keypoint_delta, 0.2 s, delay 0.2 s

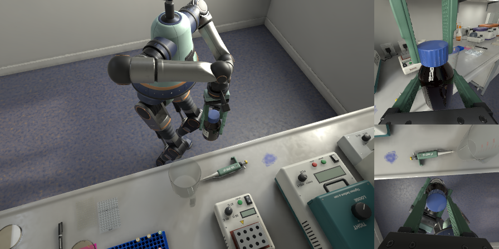R 100 761 554, 1 100 0, -99 1 -15, 45. L 96 830 541, -24 29 -93, -97 0 25, 69. Camera 1891, 0 83 56, 100 0 0

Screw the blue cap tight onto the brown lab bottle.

R499501501475500452518500543 L497500502522501489505501504
